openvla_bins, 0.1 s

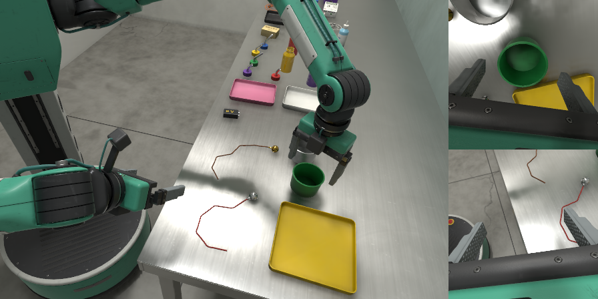R -142 66 617, 38 0 92, 90 24 -37, 110. L 207 38 713, -7 71 71, 72 52 -45, 102. Camera 597, 6 -71 -71

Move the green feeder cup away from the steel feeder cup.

128 128 128 128 128 128 255 127 134 134 128 128 128 236
